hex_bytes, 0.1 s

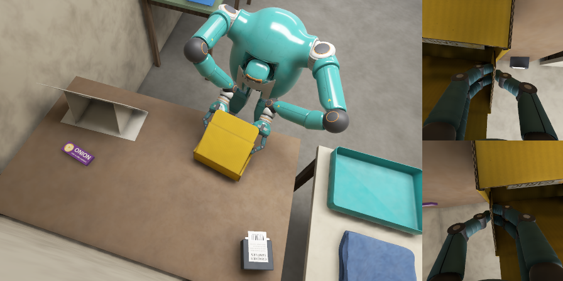R 41 1028 610, -42 45 -79, 87 -5 -49, 0, tips 0 -8 144, 12 5 146, -12 6 146. L 241 1027 503, -41 44 -79, 90 5 -44, 0, tips 0 8 145, 12 -5 147, -12 -6 146. Base. Camera 1146, 5 88 47, 100 -5 0

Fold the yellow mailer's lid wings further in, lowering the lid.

7F17F87F37FB81F7EAFFF8008008008008008008008008007F18027F580282C80EFFF800800800800800800800800800800800800
